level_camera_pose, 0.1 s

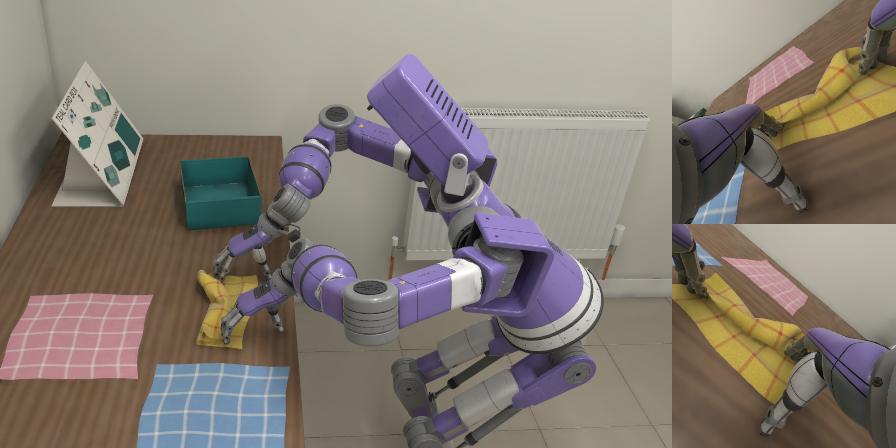R -161 1038 1372, -3 100 0, -98 -3 -20, 96, tips 15 -12 123, 21 106 124, 4 106 125, -12 107 121. L -119 1038 1183, -3 100 -1, 98 4 20, 96, tips 15 12 123, 21 -106 124, 4 -105 126, -12 -107 122. Base. Camera 1051, 3 54 84, 100 -6 0
R460760593497600500402497480096t500500500i500500500m500500500r500500500 L470760546497600499598504520096t500500500i500500500m500500500r500500500 B500500500

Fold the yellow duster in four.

R460761593498600499402498482096t500501501m499497501 L469761546498600499598502518096t500498501m500498501
